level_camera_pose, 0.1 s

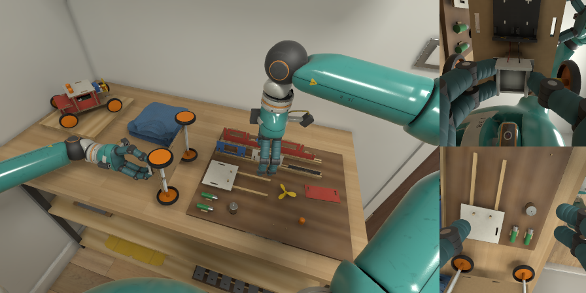R 117 409 384, -1 100 1, -2 1 -100, 80, tips 0 -49 145, 12 48 147, -12 48 147. L -186 500 422, 97 1 -25, 2 -100 4, 25, tips 0 21 145, 12 -21 146, -12 -21 146. Base. Camera 621, 2 71 71, 100 -3 0
R529602346499600501498501400080t500500500i500500500m500500500 L453625355597501475502400504025t500500500i500500500m500500500 B500500500

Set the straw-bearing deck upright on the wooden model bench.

L454615356598511484513401511010t500476490i500520493m500521492
